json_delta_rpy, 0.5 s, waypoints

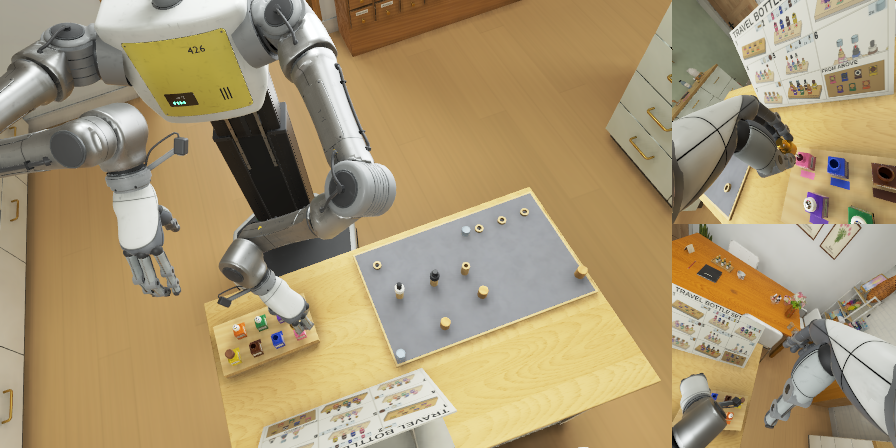R 562 10 548, 0 0 -100, 100 0 0, 104, tips 9 -10 133, 25 112 135, 7 113 135, -11 113 131. L 555 134 129, 0 0 -100, -60 -80 0, 17, tips 16 -33 134, 26 -67 136, 7 -66 135, -11 -47 60. Base. Camera 951 365 1253, -51 -9 -86, 5 99 -13

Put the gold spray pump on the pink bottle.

{"right": {"position": {"x": 0.1, "y": 0.0, "z": -0.1}}, "left": {"position": {"x": -0.6, "y": -1.3, "z": -11.9}, "rotation": {"roll": 0.0, "pitch": -0.1, "yaw": 0.0}, "grip": 0.01, "thumb": {"thumb_x": -1.0, "thumb_y": -16.0, "thumb_z": -5.0}, "index": {"index_x": -1.2, "index_y": 10.8, "index_z": -3.8}, "middle": {"middle_x": 0.1, "middle_y": 5.3, "middle_z": -2.1}, "ring": {"ring_x": 0.0, "ring_y": 0.6, "ring_z": 0.3}}, "base": {"forward": 0.1, "left": 0.0, "turn_left": 0.0}}
